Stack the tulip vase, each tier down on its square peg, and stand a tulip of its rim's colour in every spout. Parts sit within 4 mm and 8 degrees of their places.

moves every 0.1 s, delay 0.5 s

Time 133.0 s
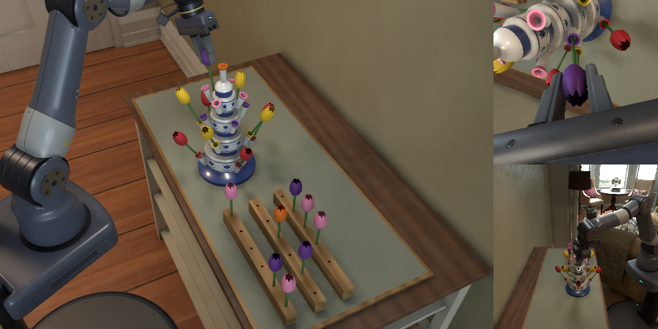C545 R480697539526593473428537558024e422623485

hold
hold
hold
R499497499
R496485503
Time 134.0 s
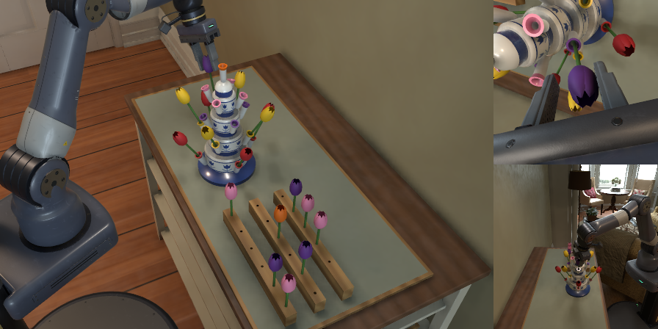C545 R480698538526593473428538558042e422623484

R524476461506495501500
R526482460506495501500
R528488458506495501500
R528494459507495502500
R529501458507494502500
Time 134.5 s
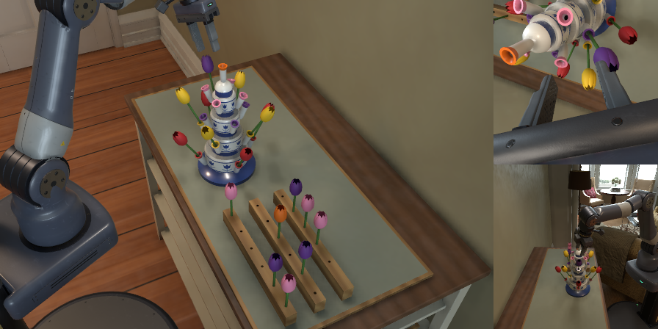C545 R483681532526594479425533557046e419617475

R529507459507494501500
R527512460508494501500
R526517461508494501500
R525521463507494501500
R524525464507494502500
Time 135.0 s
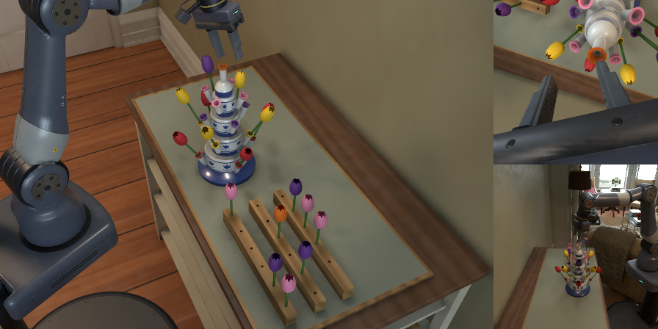C545 R497675512524597493419524553046e419612462

R523528465508494502500
R522530466508494501500
R521532468507494501500
R520534469507495501500
R519536471507495501500
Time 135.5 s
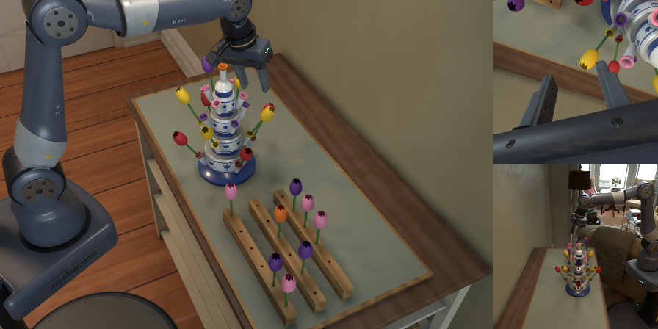C545 R512684492521597510413515546046e423611452

R518538472507495501500
R517539474506495501500
R516540476505495501500
R515542480505496501500
R513542486504497501500
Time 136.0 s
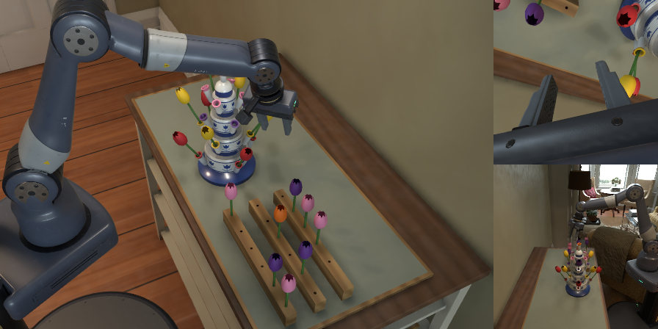C545 R525704473516595527407505538046e438617445

R509538497503498500500
R505533506
R503527511
R502521510
R501512505
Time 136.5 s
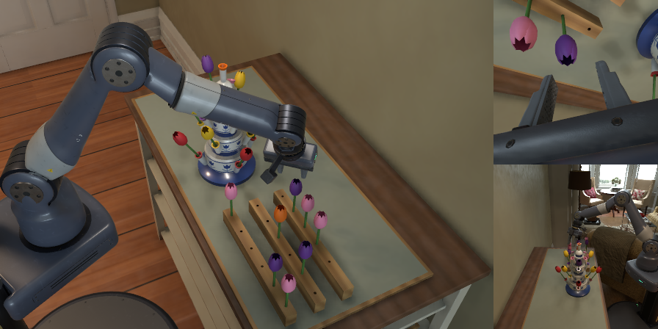C545 R534726461511592538405499530046e455629438

R499503501500500500500
hold
hold
hold
hold
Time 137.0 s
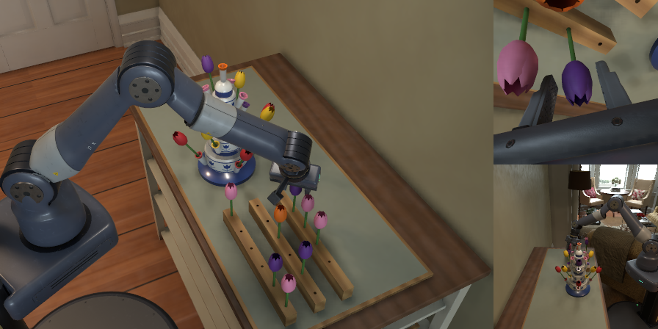C545 R536740465511591539404499529046e462636440

R499499501
hold
hold
hold
R499499500500500500476
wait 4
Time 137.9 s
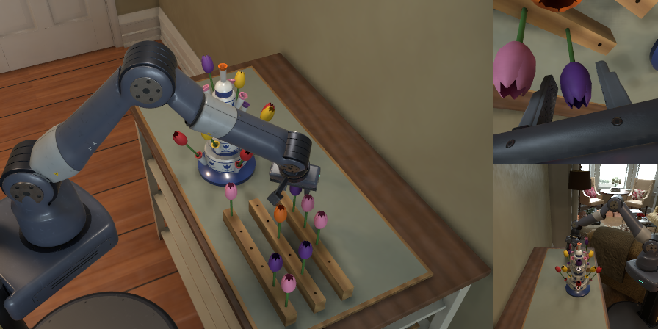C545 R536740465511591539404498529046e461636440

hold
R499490500
R500474500
R499460501500500500497
R498453502499501501500
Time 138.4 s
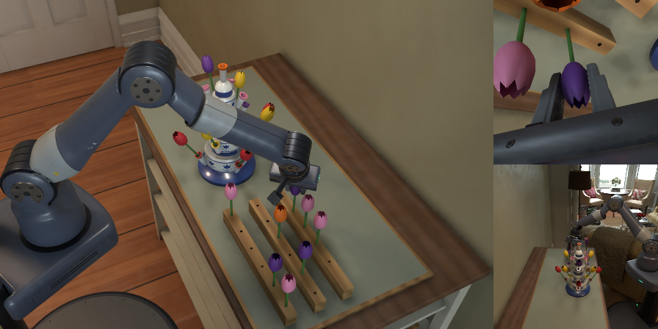C545 R536740465510591539404498529026e461636440

R494452508498504502500
R488453518497507503500
R483458527496508504500
R482462532495510505500
R482463535495511506500
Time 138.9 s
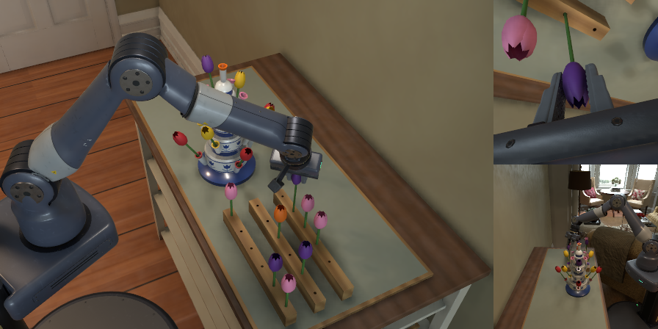C545 R536725466510592539405498530024e456630440

R482464537495512506500
R484465537494512506500
R486466538494512506500
R489468541494513507500
R492472543495513507500
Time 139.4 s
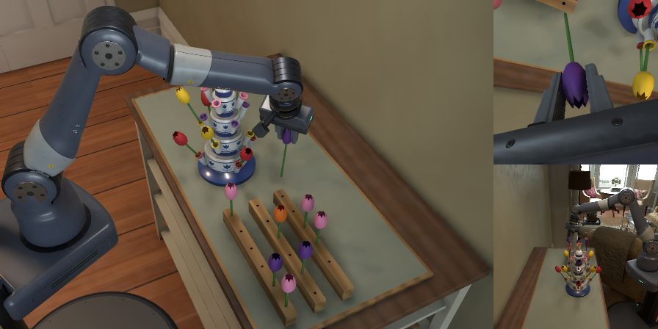C545 R528702480508595530411494546024e443620447

R495478547495512506500
R496484550495511506500
R497495551495511505500
R497508549496510504500
R495516539497507504500
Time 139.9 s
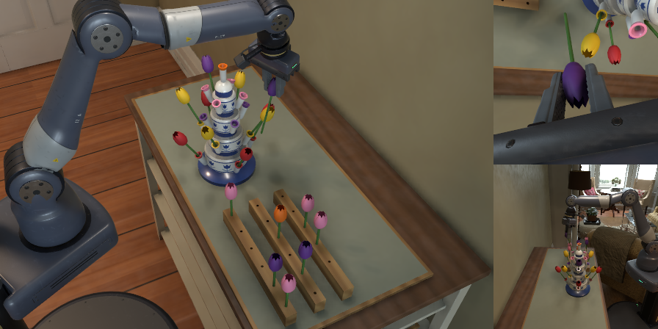C545 R521685502502599517425491566024e442622459

R493520523498505503500
R494516508
R496507501
hold
hold
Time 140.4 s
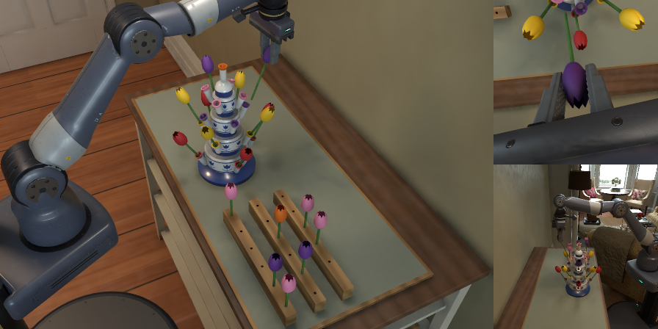C545 R519683526496600508439491578024e450634473

hold
hold
hold
R500499498
hold
hold
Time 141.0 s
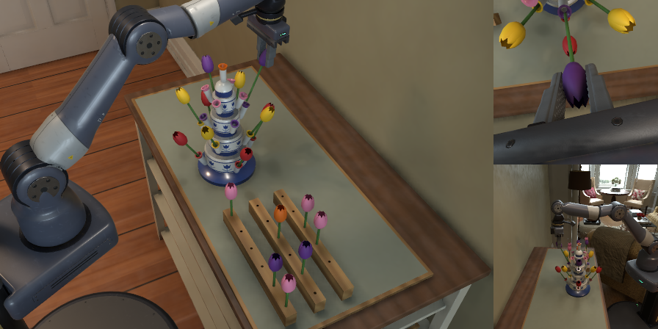C545 R517689530495600507441491580024e451638478

hold
R497504499499500500500
R495510498
R493516496
R491520495
R490520495
R492516496
R495509497
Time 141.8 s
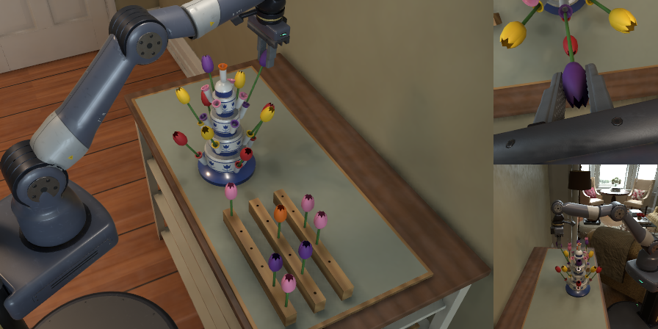C545 R517690530495600507441492580024e451638478

hold
hold
R499500499500500500518
hold
hold
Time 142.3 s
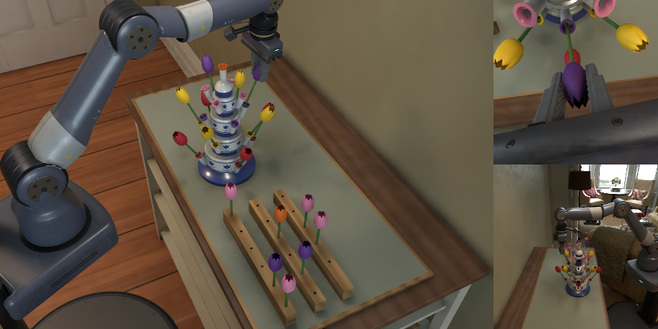C545 R513700528495600506441492580024e447633475

hold
R500496499
R500483498
R501470495
R503468487
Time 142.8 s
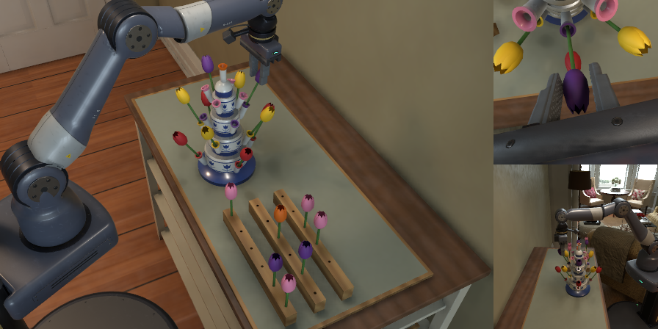C545 R513701528495600506441492580041e447633475

R505475477500500500504
R507485464499500500500
R510493452
R511501446
R511506446499500499500
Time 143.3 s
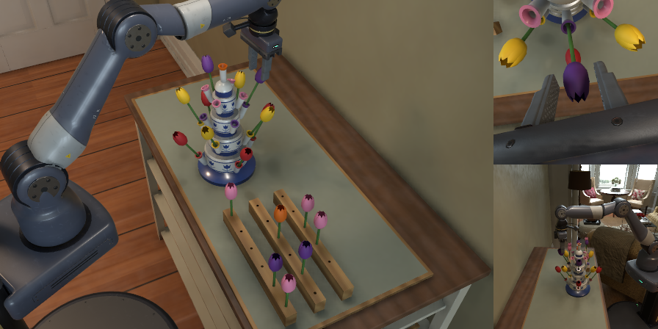C545 R513692526495600506441492580042e446631474

R510510447
R509513448
R509515450499499500500
R510516450498499499500
R510518449
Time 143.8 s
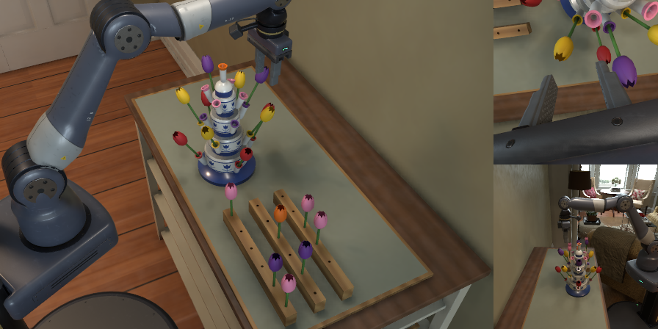C545 R518687507495600506441493580046e446626465

R509518449
R509519450499500500500
R510519452498500499500
R510520452
R509520451
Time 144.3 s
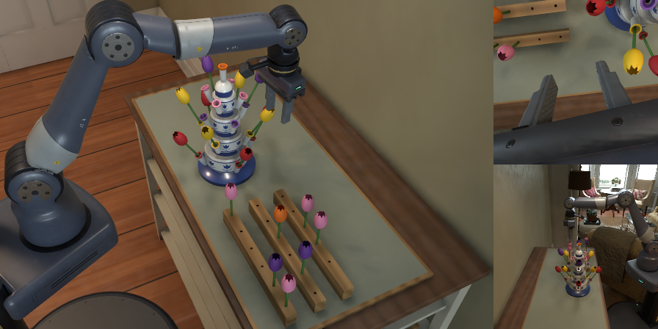C545 R525696477497600504440495580046e446623451

R509521452499500499500
R509522451
R509522452498500499500
R509524454
R508528459
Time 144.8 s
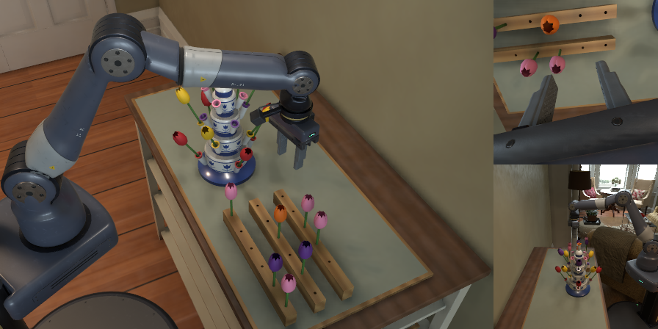C545 R530707450497600502440496580046e451626441

R506532465
R503536478
R501536491499499499500
R500531499
R499524500
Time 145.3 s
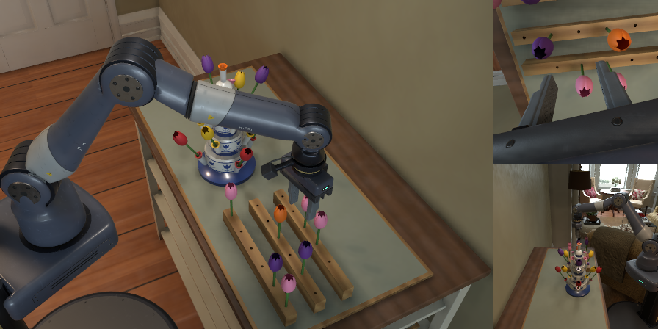C545 R535718427498600501440498580046e457631433

R499512500
R499503500
hold
hold
hold
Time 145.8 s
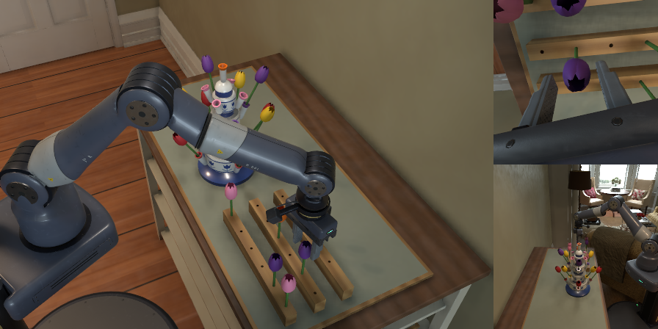C545 R538738417499600500439499580046e464640427

R499499501
hold
R499499501
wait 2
R499499501500500500476
hold
R499500500
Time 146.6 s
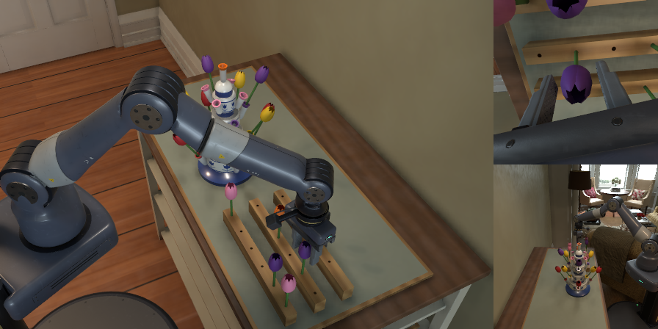C545 R537740417499600500439499580046e465640427

hold
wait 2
R499497500
R499483500
R499467500500500500497
R498455501
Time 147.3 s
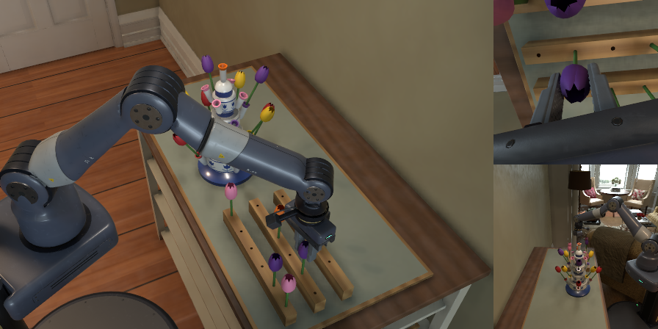C545 R537740417499600500439499580027e465640427

R496452503500500499500
R487455510501500498500
R476461517501500497500
R469467524502500497500
R466471529502500496500
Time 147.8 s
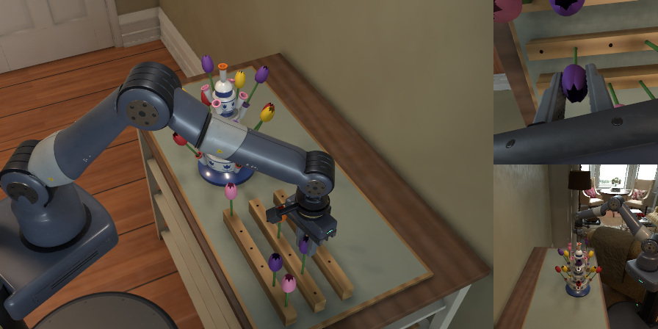C545 R537731417499600500439499580025e461636428

R467474532502500496500
R467474534502500496500
R468474535503500496500
R469475535503500496500
R469475536503500495500
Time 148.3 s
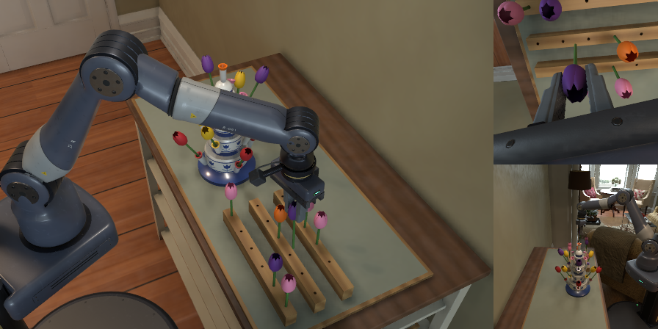C545 R527710425504600502439500580024e443620433

R470476538503500495500
R470477537502500495500
R471478538502500495500
R471479539503500495500
R471480539503500495500
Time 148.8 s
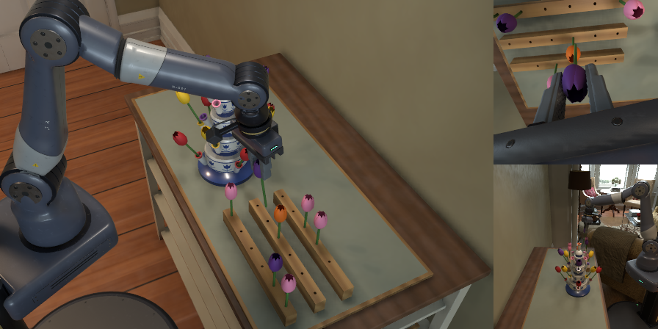C545 R509696444512599506440502580024e420609439

R470482540503500496500
R470484540503500496500
R470487542503500495500
R469491542503499495500
R469496541503499496500
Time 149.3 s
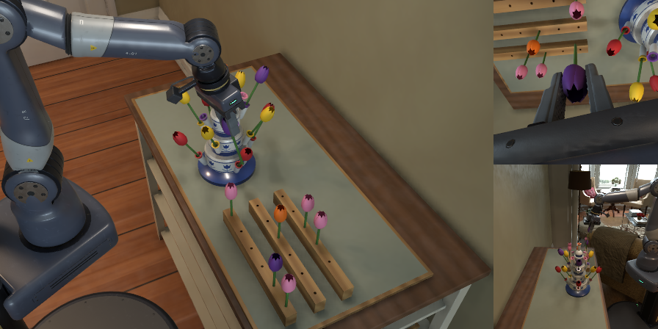C545 R493684464522597510440505580024e399605439

R469502541502500497500
R471512538502500497500
R475521535502500497500
R486525525502500498500
R498523514
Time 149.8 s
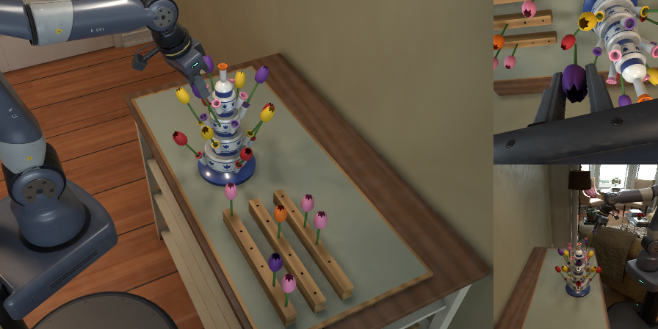C545 R476677486531594515441507580024e387605434

R502514505
R501505501
hold
hold
hold
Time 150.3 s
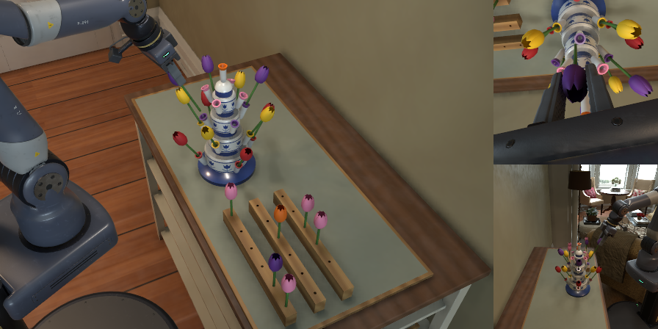C545 R464685503536592517442509581024e389605433

hold
R501500499
R502500499
hold
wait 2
R502504501
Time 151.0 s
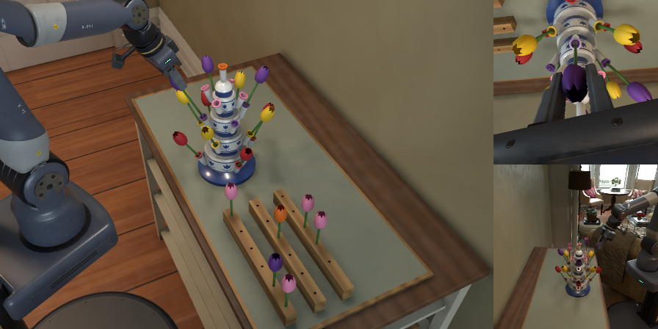C545 R465688504536592517441508581024e391605435

R505509502499500501500
R507516503
R509521504
R508521503
R507518503
R504510501
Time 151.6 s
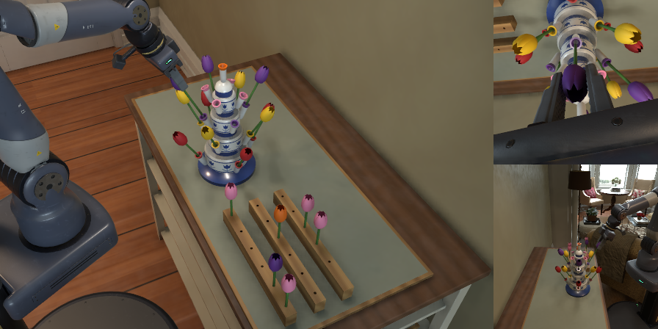C545 R466690504536592517441508581024e392605437

hold
hold
hold
R501500500500500500518
hold
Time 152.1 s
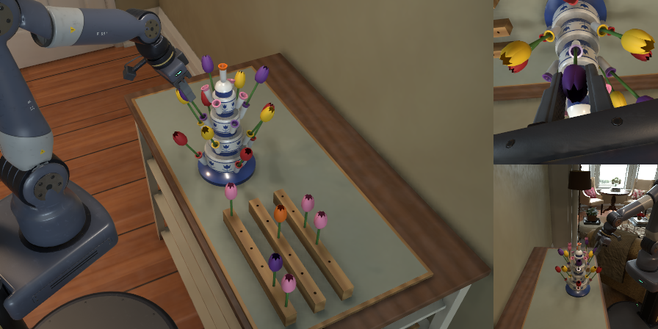C545 R470700506535592516441508581025e398605443

hold
hold
R497491498
R491478495
R489469489500499501504
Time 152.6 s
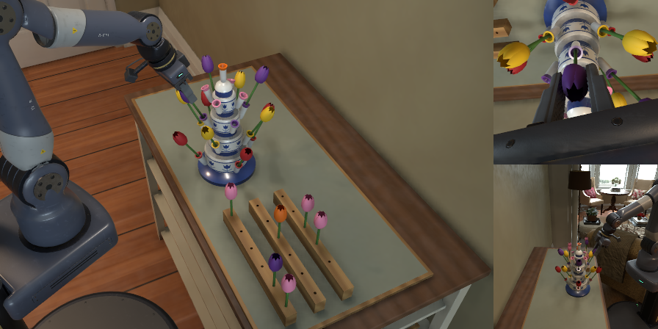C545 R470700506535592516441508581035e398605443

R494471481499498502500
R503478470498497502500
R513487459498497503500
R519496453497496504500
R523504452497496504500
